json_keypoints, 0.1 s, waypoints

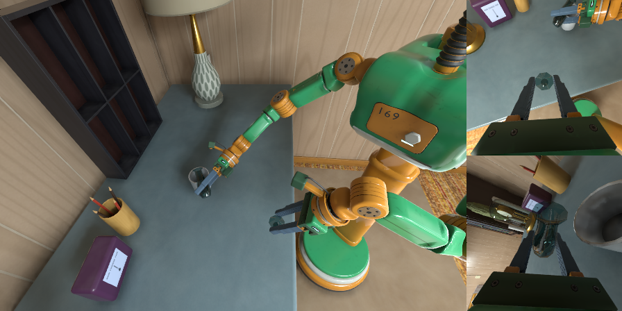R 554 -322 878, 94 17 -29, -21 -40 -90, 41. L 459 -45 987, 33 -51 -80, -85 -52 -2, 38. Camera 647 114 1490, -33 -60 -73, -81 57 -10
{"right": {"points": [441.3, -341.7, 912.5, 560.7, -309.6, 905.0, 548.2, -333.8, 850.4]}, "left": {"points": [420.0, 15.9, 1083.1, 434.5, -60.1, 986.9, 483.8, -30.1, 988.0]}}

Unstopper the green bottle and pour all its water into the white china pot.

{"right": {"points": [445.1, -339.6, 911.1, 565.4, -316.8, 902.8, 553.5, -329.3, 854.6]}, "left": {"points": [419.8, 17.9, 1082.1, 450.4, -49.3, 986.9, 467.6, -38.8, 987.2]}}
